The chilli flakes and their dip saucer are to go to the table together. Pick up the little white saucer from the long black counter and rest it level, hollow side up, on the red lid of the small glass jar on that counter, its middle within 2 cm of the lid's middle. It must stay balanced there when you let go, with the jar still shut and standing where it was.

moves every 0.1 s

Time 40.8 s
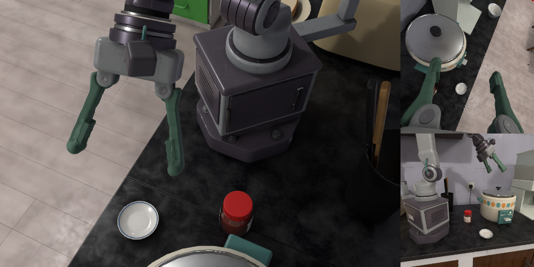C554 R477597312481575436403495522100

hold
R501504502503495502500
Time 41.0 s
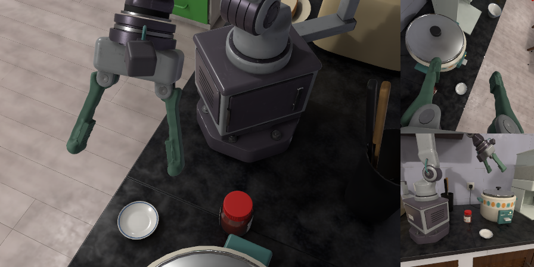C554 R477597312482575437402494521100

R502511505509486505500
R504519508516476508500
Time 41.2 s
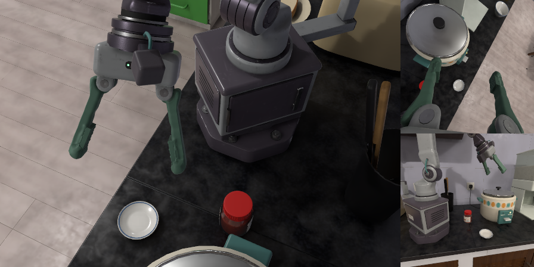C554 R478601313486580441401488507100

R505526511521466511500
R505529514524460512500
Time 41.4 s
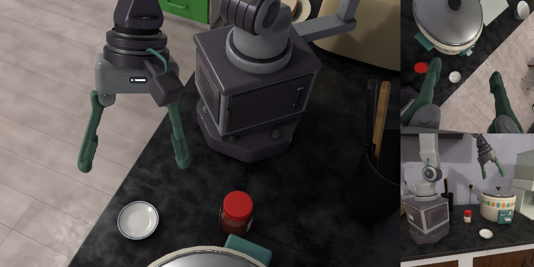C554 R479607316494588453405481477100

R504529516525457512500
R503528517524457511500
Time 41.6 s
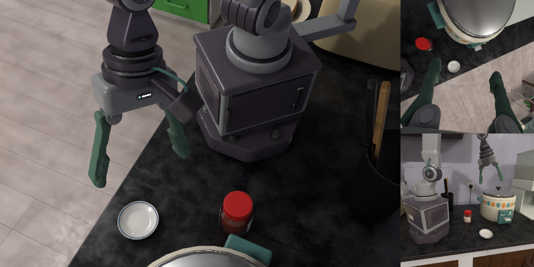C554 R479613319498595469420480444100

R502528517524457510500
R500527517524457509500
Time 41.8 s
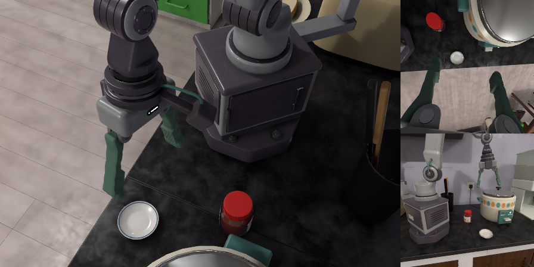C554 R480619323498599487444488418100

R498526517523457508500
R497524516523457507500
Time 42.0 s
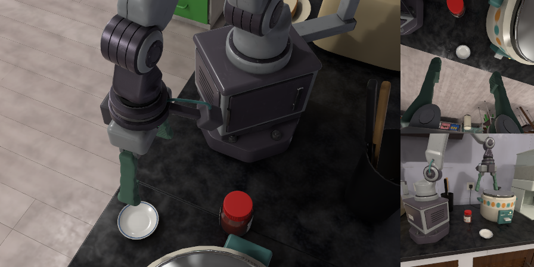C554 R479625327494600503474502404100

R497523515524457507500
R496522514525457507500
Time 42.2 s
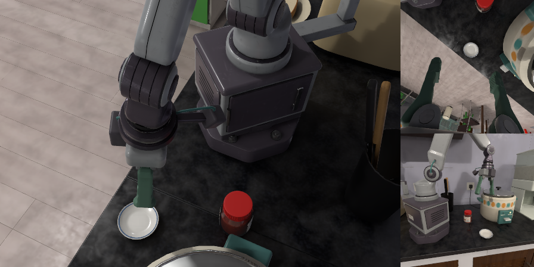C554 R479630330485597519506520402100

R495521513525457506500
R493520511525457505500
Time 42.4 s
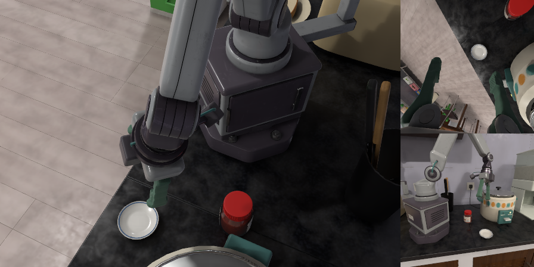C554 R477634333473591530535539415100

R493519508525457505500
R493517506525458504500
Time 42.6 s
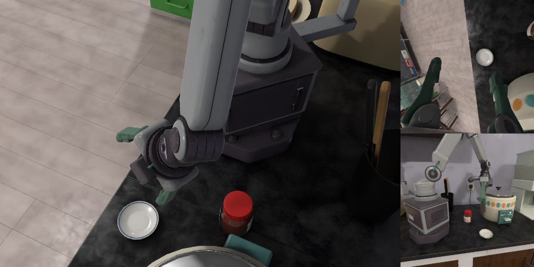C554 R476639334459584537557554439100

R492516505526458504500
R492517503526458503500
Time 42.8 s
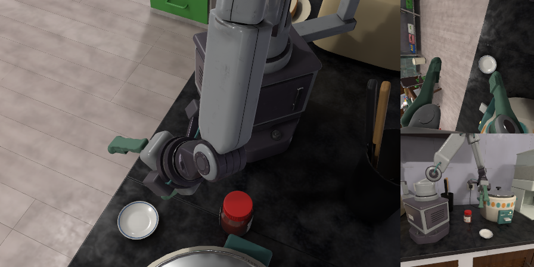C554 R474642335445575537570565472100

R493517501527458503500
R493516499527458502500
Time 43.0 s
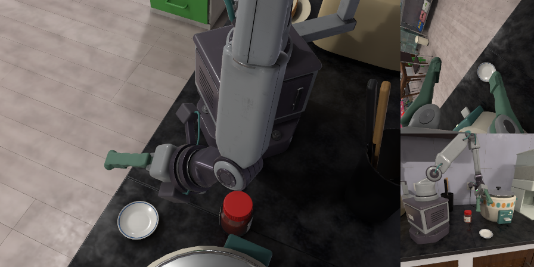C554 R473646335433566533572569509100

R494516498528459501500
R495517496528459501500
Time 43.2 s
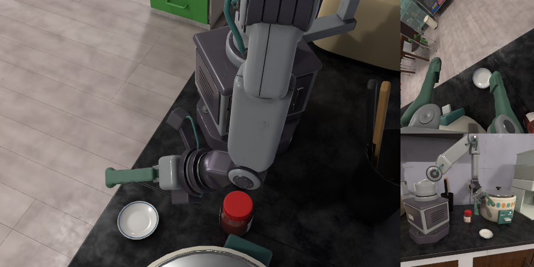C554 R471650335423560524563563545100

R495519495528459501500
R496520495528460501500
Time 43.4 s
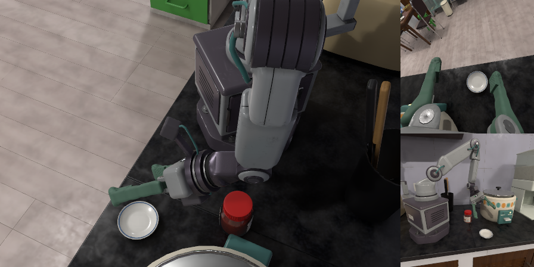C554 R470654334417555512544550574100

R497521494527462500500
R498521494525465500500
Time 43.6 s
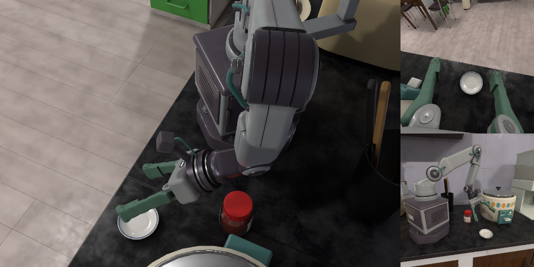C554 R470659333416554499520533592100

R499522495523468501500
R499522495520471501500
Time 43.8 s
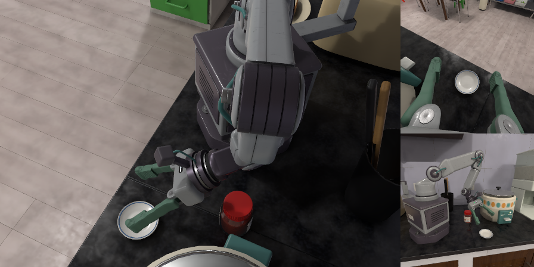C554 R470662332416554491503520598100

R499520496517474501500
R499516497513479501500
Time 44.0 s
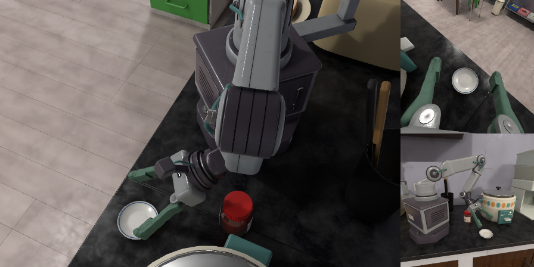C554 R469668331419555480479505598100

R499512499508485501500
R499508500505492501500
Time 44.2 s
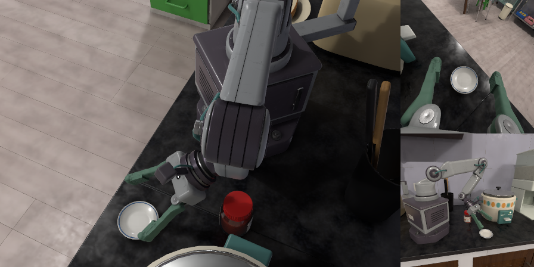C554 R469670331421556475470499595100

R500504500502496500500
R500501500500499500500
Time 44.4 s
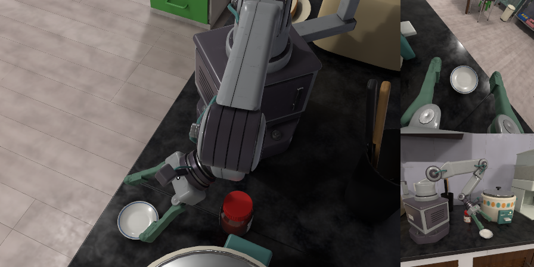C554 R469671331421556474468498595100

hold
hold
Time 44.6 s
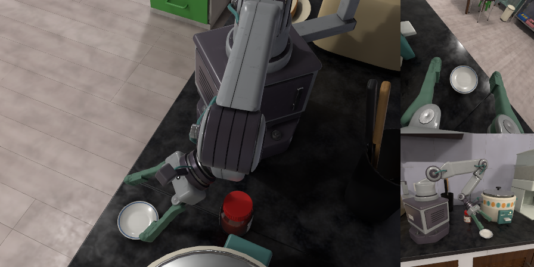C554 R469671331421556474468498595100

R497510501500498499500
R494521502500497499500
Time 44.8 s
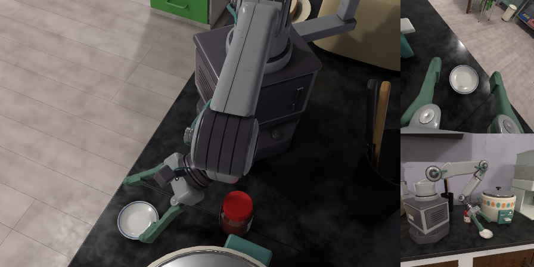C554 R468674331422556473466498594100

R494527503499496499500
R497527502499496498500
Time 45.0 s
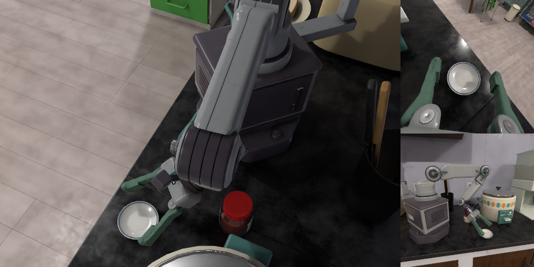C554 R467680332423557470463499593100

R499522501
R500516500
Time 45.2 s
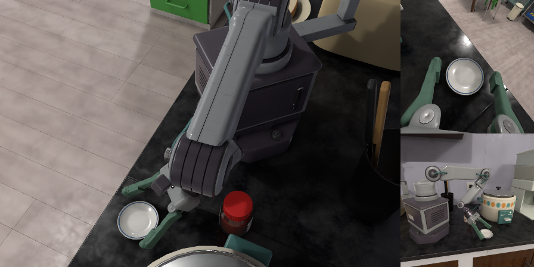C554 R467683332424557469462500593100

R501509500
R501504500
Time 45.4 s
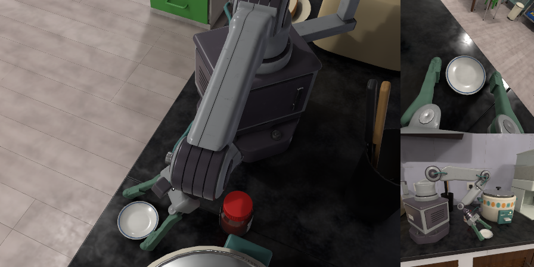C554 R467686332424557469462500593100

R500502500
hold
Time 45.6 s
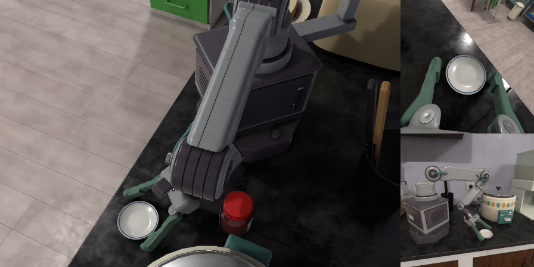C554 R467686331424557469462500593100

hold
hold
R500500500500500500460
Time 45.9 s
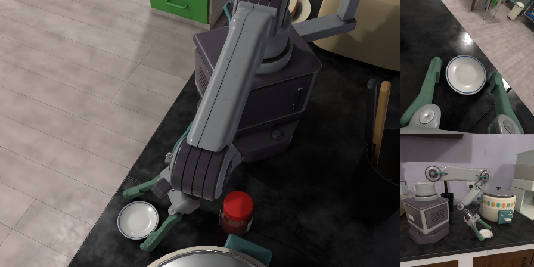C554 R467686332424557469462500593100

hold
hold
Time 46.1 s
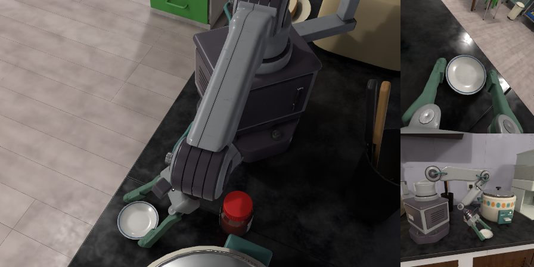C554 R467686331424557469462500593080

hold
hold
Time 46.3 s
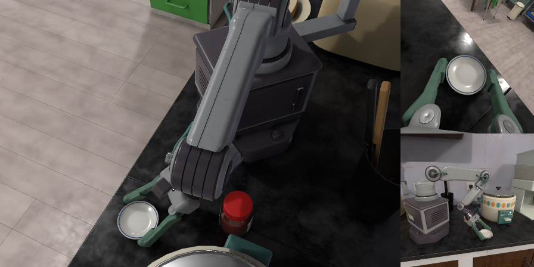C554 R467686331424557469462500593079

hold
R500495500
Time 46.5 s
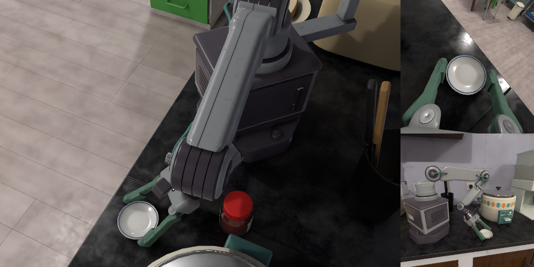C554 R467686332424557469462500593079

R500488500
R502478500500504500500
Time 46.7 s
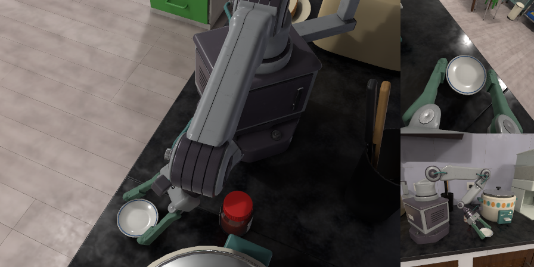C554 R467683332424558470463500593079

R506468499501509501500
R510467499501511501500
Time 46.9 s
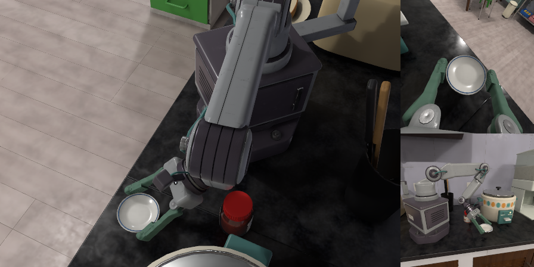C554 R469675331422558476470499595079

R513473499501510501500
R511483499500506501500
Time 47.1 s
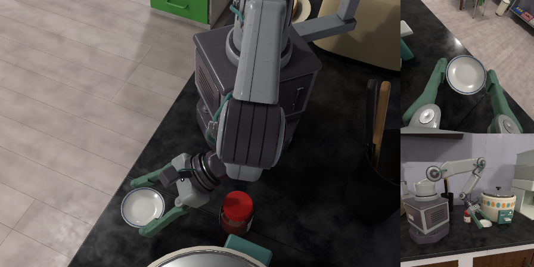C554 R472670331420557481476499597079

R506493499500503500500
hold
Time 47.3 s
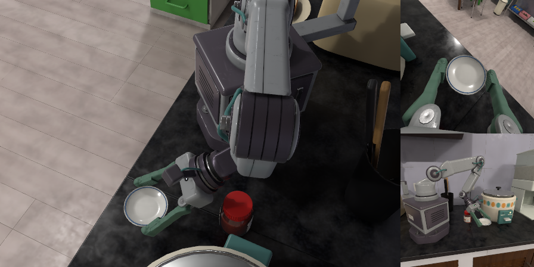C554 R473669331420558483478499598079

hold
hold
R509491500500502500500
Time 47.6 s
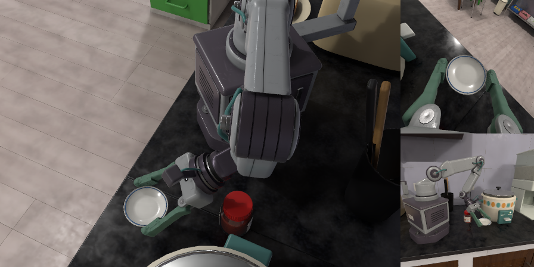C554 R473669331420558483478499598079

R520482499500505501500
R529478501500507501500
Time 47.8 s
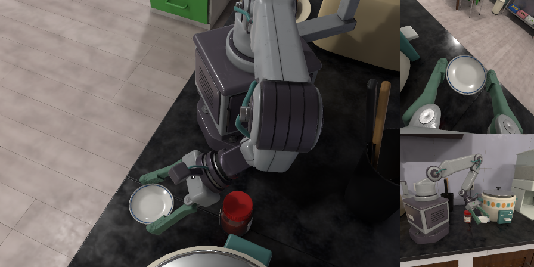C554 R477665331419557486481499598079

R535479503500508501500
R539483506500508501500
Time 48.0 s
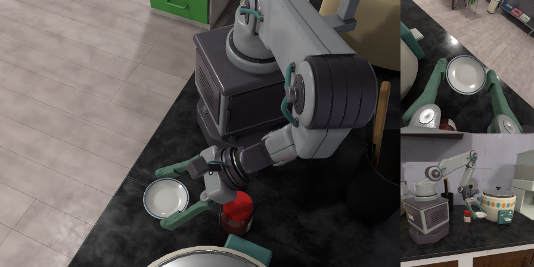C554 R482662331418557489486499599079

R540488507500507500500
R531493506501504499500
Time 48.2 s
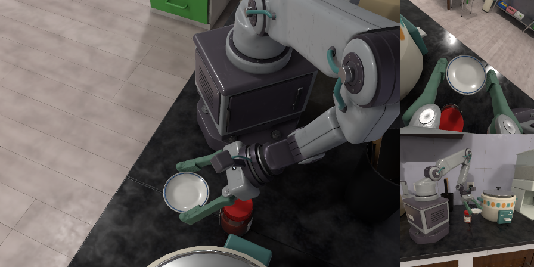C554 R493658333418557494492499600079

R520497504501502499500
R510499502
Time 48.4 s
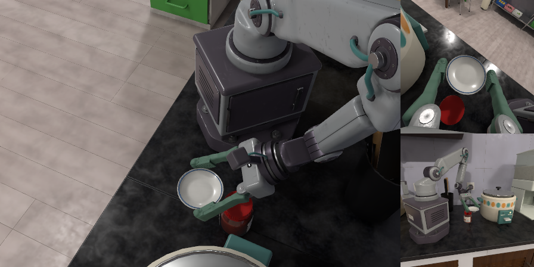C554 R498657334418557496494498600079

R504500500500501500500
R501500500
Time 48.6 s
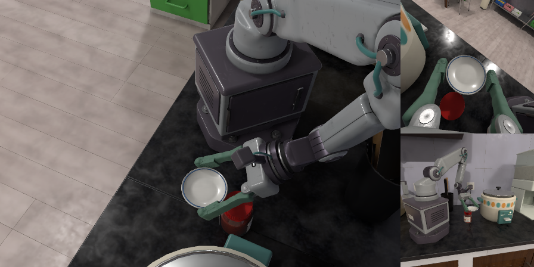C554 R499657334418557497495498600079

hold
hold
hold
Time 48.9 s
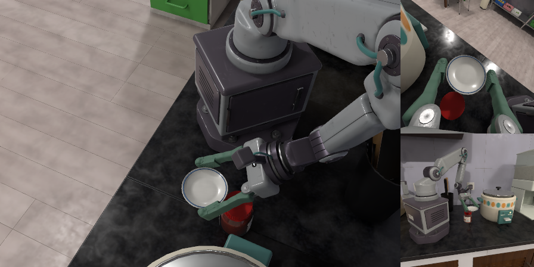C554 R499657334418557497495498600079

R512501500
R525502500499500500500
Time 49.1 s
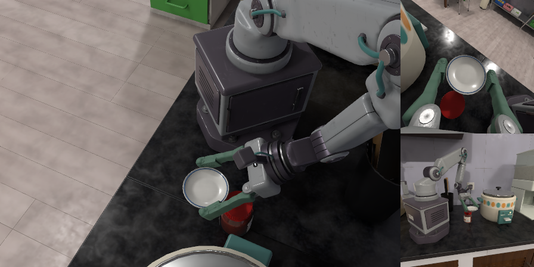C554 R500657334418557497495498600079

R533506497498499499500
R533511495499498498500
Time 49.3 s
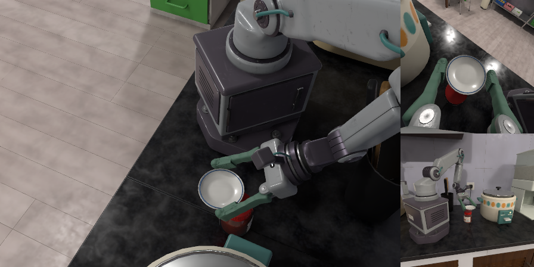C554 R508658333418558495494500600079

R522514496500498499500
R509514498500498501500
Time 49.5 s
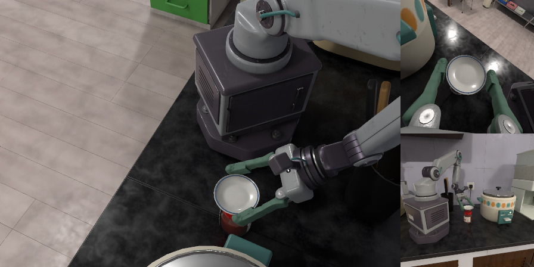C554 R514661332419558494492500600079

R502511499
R500507499500499500500
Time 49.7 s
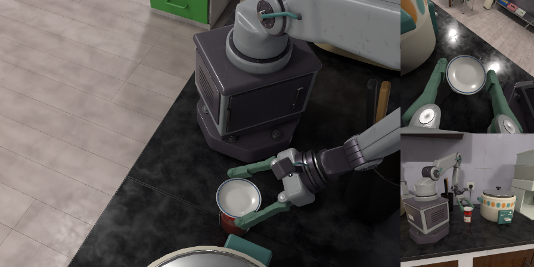C554 R514664332418557493491500600079

R500503500
hold
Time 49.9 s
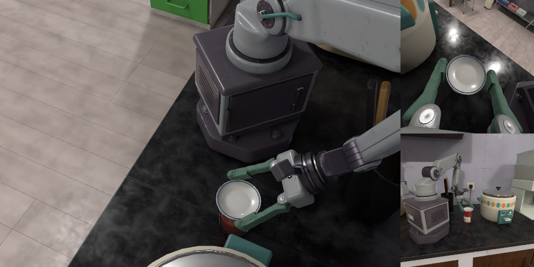C554 R514665332418557493491500600079

hold
R500500500500500500521
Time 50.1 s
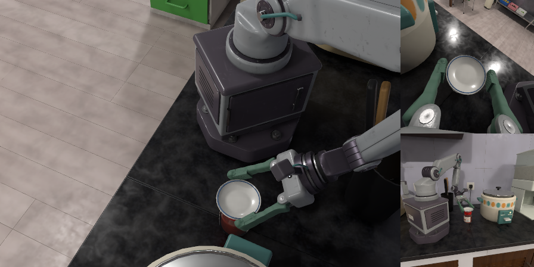C554 R514665332418557493491500600079

hold
hold
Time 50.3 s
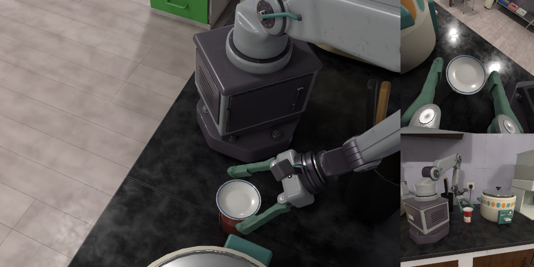C554 R514665332418557493491500600093

hold
R501495501500501500500
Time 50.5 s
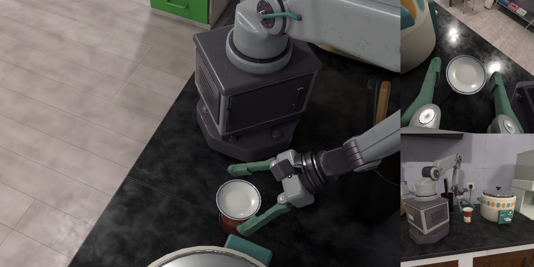C554 R514665332418557493491500600100

R502486502501503499500
R508473501502503499500
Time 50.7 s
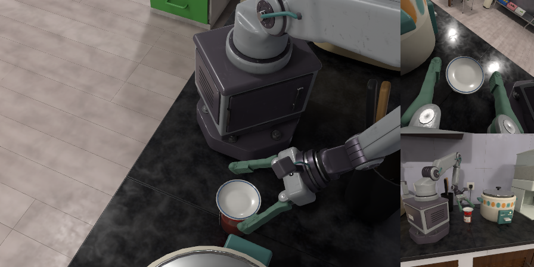C554 R515662333419558494493499600100

R516461500503503500500
R520459499
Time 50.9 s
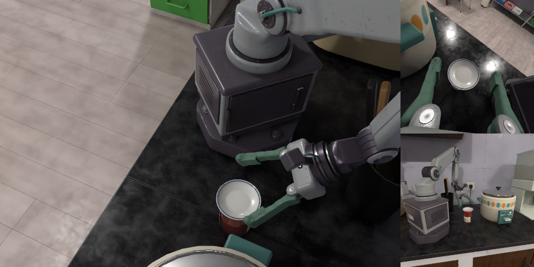C554 R518653333419558497495498600100

R517466496
R511478496
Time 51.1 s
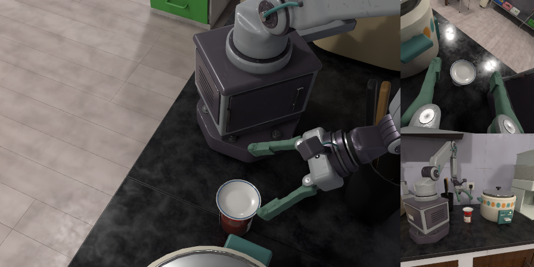C554 R522646332419558498495497600100

R504490498
hold
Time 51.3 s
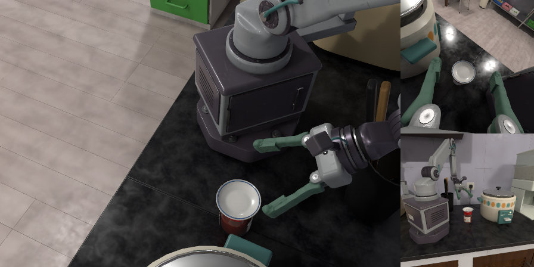C554 R523643331419558498495497600100

hold
hold
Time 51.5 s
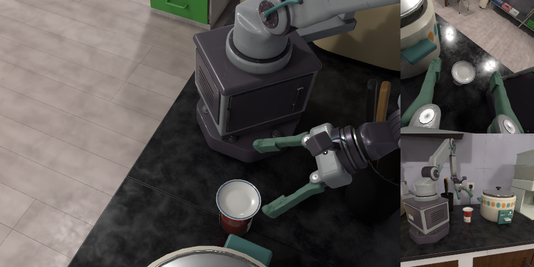C554 R523643331419558498495497600100

hold
hold
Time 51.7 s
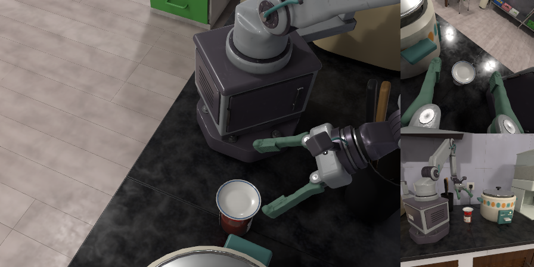C554 R523643331419558498495497600100

hold
hold
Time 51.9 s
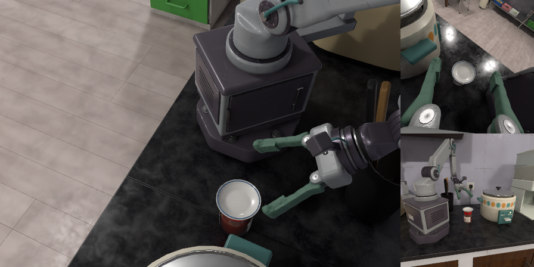C554 R523643331419558498495497600100

hold
hold
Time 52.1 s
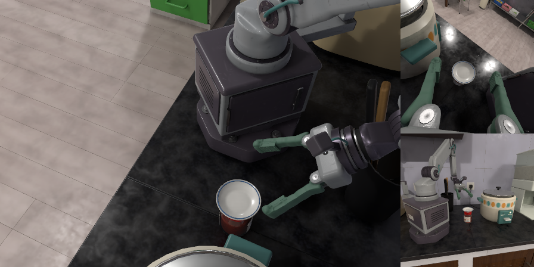C554 R523643331419558498495497600100

done
